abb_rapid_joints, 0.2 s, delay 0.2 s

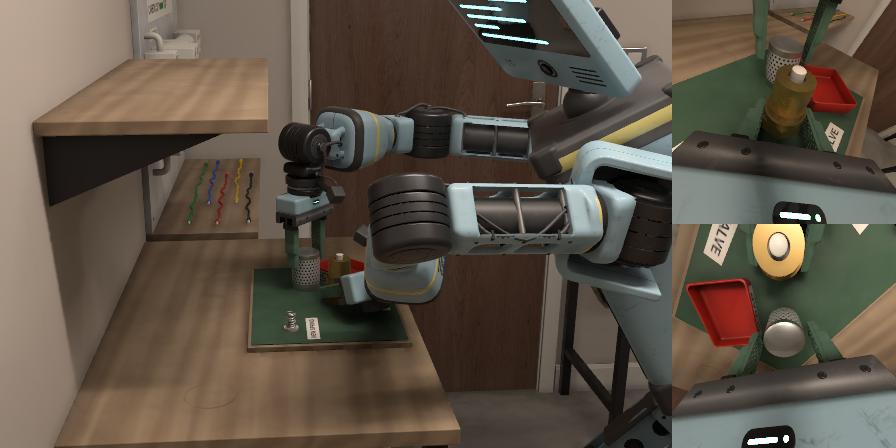R joints 122 7 -88 65 -89 93 -98, 595 -19 921, 0 0 -100, 40 91 1, 63. L joints -49 146 50 125 -13 -44 -66, 521 32 884, 68 -63 -38, -68 -73 0, 49. Torso joints 366. Base. Camera 248 1393 1423, 19 -94 -29, -98 -20 0
T_ROB_R: MoveAbsJ [122.3,7.1,-87.6,64.8,-89.1,93.1,-98.4], vmax, fine, tool0;
T_ROB_R: g_MoveTo 62.9;
T_ROB_L: MoveAbsJ [-48.9,145.9,50.2,125.4,-13.5,-44.2,-65.9], vmax, fine, tool0;
T_ROB_L: g_MoveTo 49.2;
Set_torso [365.7];
Set_base [0.0,0.0,0.0];

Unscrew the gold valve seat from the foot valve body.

T_ROB_R: MoveAbsJ [124.8,7.0,-88.5,64.4,-86.8,93.5,-82.9], vmax, fine, tool0;
T_ROB_L: MoveAbsJ [-48.5,145.9,50.2,125.6,-13.3,-44.3,-66.0], vmax, fine, tool0;
T_ROB_L: g_MoveTo 39.5;
Set_torso [364.0];
Set_base [0.0,-0.2,0.0];
